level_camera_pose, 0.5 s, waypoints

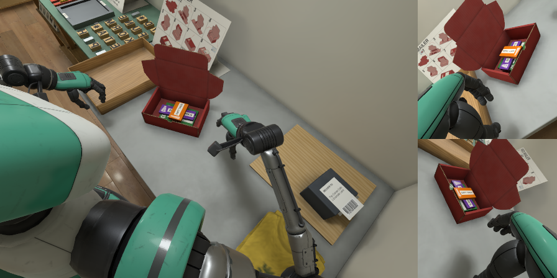R 79 561 347, -3 100 9, -32 -10 94, 96, tips 15 -12 123, 21 105 124, 4 106 125, -13 106 121, -28 104 102. L -366 565 485, 6 100 7, -79 9 -61, 37, tips 15 -21 125, 23 -73 126, 7 -73 125, -10 -40 67, -21 -39 60. Base. Camera 734, 4 85 52, 100 -4 0
R520640337497600509468490594096t500500500i500500500m500500500r500500500l500500500 L409641371506600507421509439037t500500500i500500500m500500500r500500500l500500500 B500500500

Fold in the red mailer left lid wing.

R519640338498600509468491594096t500500501i500501500l500499500 L408642372507600506421509439038l500500499
